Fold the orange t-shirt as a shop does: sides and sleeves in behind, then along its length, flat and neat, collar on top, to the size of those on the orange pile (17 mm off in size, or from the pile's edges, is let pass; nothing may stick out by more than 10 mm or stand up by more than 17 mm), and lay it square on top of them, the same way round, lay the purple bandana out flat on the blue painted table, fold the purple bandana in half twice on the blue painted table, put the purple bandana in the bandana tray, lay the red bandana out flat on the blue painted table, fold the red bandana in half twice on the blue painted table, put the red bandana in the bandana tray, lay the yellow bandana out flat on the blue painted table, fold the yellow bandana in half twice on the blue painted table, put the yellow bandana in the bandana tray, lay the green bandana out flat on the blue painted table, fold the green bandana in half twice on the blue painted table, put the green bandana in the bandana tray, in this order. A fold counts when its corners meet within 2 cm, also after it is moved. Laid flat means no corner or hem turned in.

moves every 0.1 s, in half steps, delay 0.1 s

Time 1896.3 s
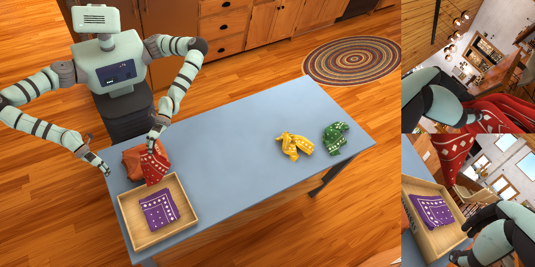C556 R393776380527594479575466443032t512518604i518562605m504562606e299708416 L448737383482579442524561576000t513472605i517459605m504458606e493689487

hold
hold
hold
L500498500
L501502496498500500500
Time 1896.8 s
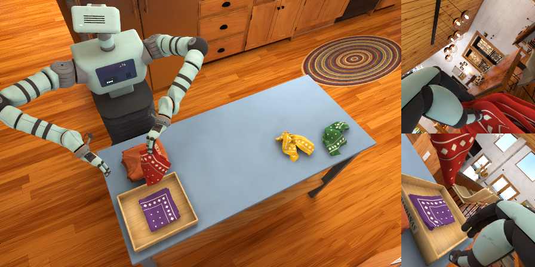C556 R393776380527594479575466443032t512518604i518562605m504562606e299708416 L448737383482579442524561576000t513472605i517459605m504458606e493689487

L501506490
L500510482496500500500
L501514476496500502500
L501516472494500503500
L500520466494500501500
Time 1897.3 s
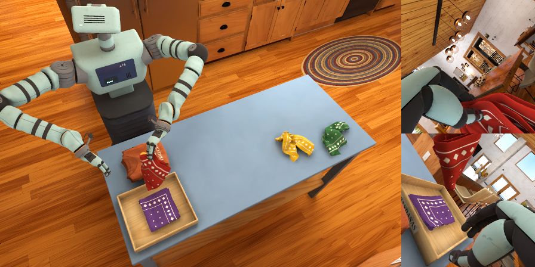C556 R393776380527594479575466443032t512518604i518562605m504562606e299708416 L448740378481577440523563574000t513472605i517459605m504458606e493695484

L501522462492500501500
L499522460492502503500
L501524460492502503500
L501526458492500503500
L501526456492500503500
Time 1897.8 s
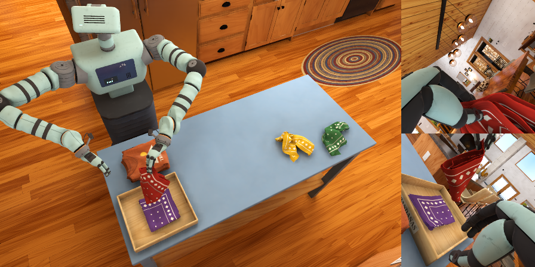C556 R393776380527594479575466443032t512518604i518562605m504562606e299708416 L448747366479573435523568570000t513472605i517459605m504458606e492710476

L501524456490500503500
L501524458490500503500
L501524460492500501500
L500522464492500501500
L500518468492500503500
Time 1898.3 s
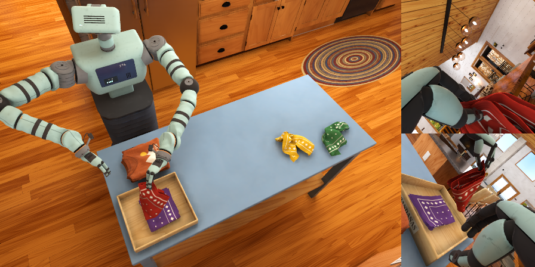C556 R393776380527594479575466443032t512518604i518562605m504562606e299708416 L448755352477568431522573565000t513472605i517459605m504458606e484731468

L502516469494498503500
L503512475494498501500
L500512482
L499510490496500500500
L500504498
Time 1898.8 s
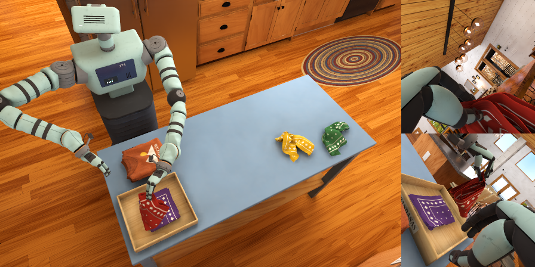C556 R393776380527594479574466443032t512518604i518562605m504562606e299708416 L448760344476565428521576562000t513472605i517459605m504458606e469744463

L500498502
hold
hold
hold
hold
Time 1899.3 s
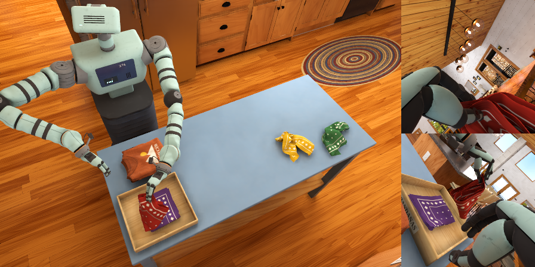C556 R393776380527594479575466443032t512518604i518562605m504562606e299708416 L448761343476565427520576561000t513472605i517459605m504458606e465745461

hold
L499494510
hold
L501494508
hold
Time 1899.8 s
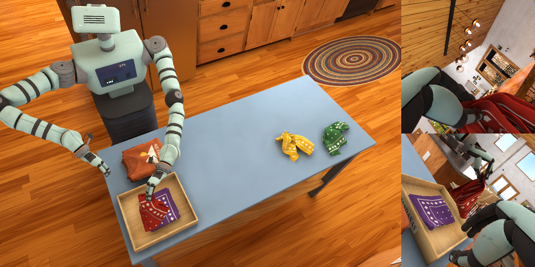C556 R393776380527594479575466443032t512518604i518562605m504562606e299708416 L448761344476565427520576561000t513472605i517459605m504458606e466745462

hold
hold
hold
hold
hold
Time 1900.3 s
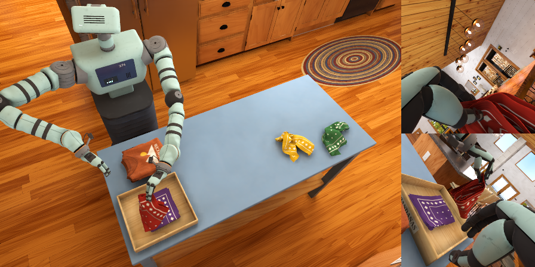C556 R393776380527594479575466443032t512518604i518562605m504562606e299708416 L448760344476565427521576561000t513472605i517459605m504458606e467745462

hold
hold
hold
hold
hold
hold
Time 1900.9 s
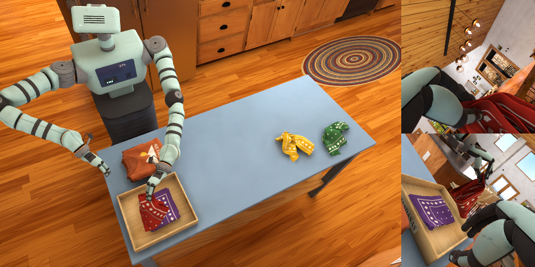C556 R393776380527594479575466443032t512518604i518562605m504562606e299708416 L448760344476565427520576561000t513472605i517459605m504458606e467745462

hold
hold
hold
hold
hold
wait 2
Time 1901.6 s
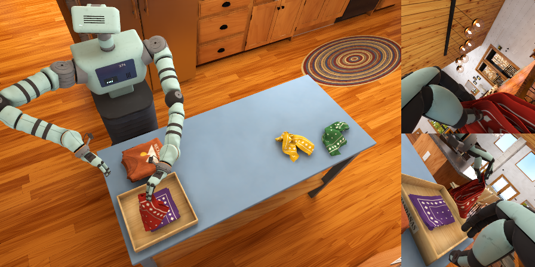C556 R393776380527594479575466443032t512518604i518562605m504562606e299708416 L448760344476565427520576561000t513472605i517459605m504458606e467745462

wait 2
L501502506
L501512508
L501522510502500500500
L501528510504500500500
L501530510504500500500
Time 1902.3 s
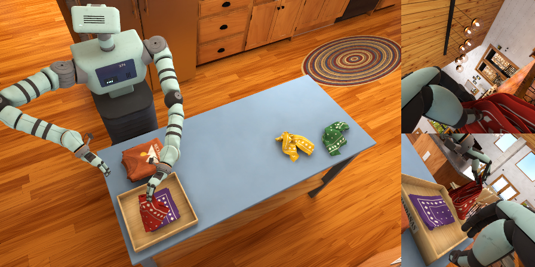C556 R393776380527594479575466443032t512518604i518562605m504562606e299708416 L448764344476565428521576562000t513472605i517459605m504458606e466747462

L501528510504500500500
L501526510504500500500
L501522510504500498500
L501518510506500497500
L501518510506500499500
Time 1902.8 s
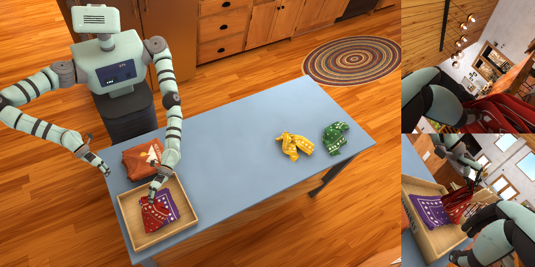C556 R393776380527594479575466443032t512518604i518562605m504562606e299708416 L448773345477568430521573565000t513472605i517459605m504458606e463749462

L501518510506500497500
L501518510508500497500
L501516510508500497500
L503514512508500497500
L504516514508500497500
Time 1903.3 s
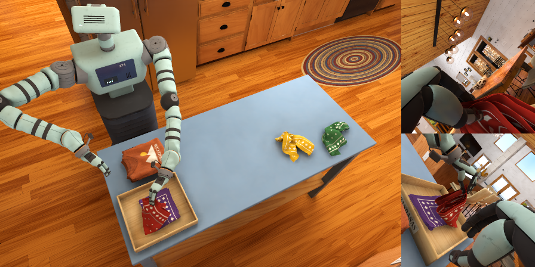C556 R393776380527594479575466443032t512518604i518562605m504562606e299708416 L449779346478573435523568569000t513472605i517459605m504458606e461749461

L504518518508500499500
L505518522506500499500
L505516524506500497500
L504512520506500497500
L504506516504500500500
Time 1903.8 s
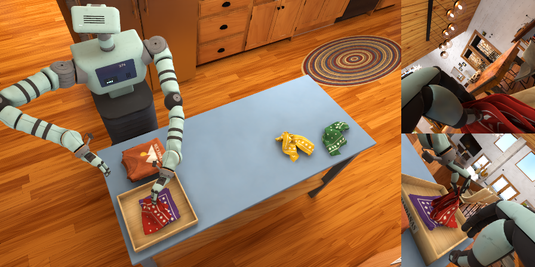C556 R393776380527594479575466443032t512518604i518562605m504562606e299708416 L450785349480578440524563574000t513472605i517459605m504458606e466751464

hold
hold
L499496506
hold
hold
